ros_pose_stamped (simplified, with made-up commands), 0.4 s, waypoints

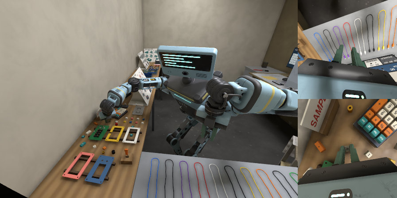R 679 -280 15, -3 -46 -89, -100 7 0, 17. L 433 383 252, -1 0 -100, -34 94 0, 26. Base. Camera 862 610 645, -47 -75 -46, -84 54 -1
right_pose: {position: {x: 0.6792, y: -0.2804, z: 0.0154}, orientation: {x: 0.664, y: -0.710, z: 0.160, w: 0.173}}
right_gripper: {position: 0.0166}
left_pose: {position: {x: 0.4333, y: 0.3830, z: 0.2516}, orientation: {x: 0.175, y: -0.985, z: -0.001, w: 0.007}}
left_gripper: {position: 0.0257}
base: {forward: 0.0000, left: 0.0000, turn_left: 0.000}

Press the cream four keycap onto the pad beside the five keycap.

right_pose: {position: {x: 0.6583, y: -0.2573, z: 0.1656}, orientation: {x: 0.710, y: -0.654, z: 0.190, w: 0.181}}
right_gripper: {position: 0.0000}
left_pose: {position: {x: 0.4334, y: 0.3829, z: 0.2516}, orientation: {x: 0.175, y: -0.985, z: -0.001, w: 0.007}}
base: {forward: -0.0002, left: -0.0002, turn_left: 0.000}
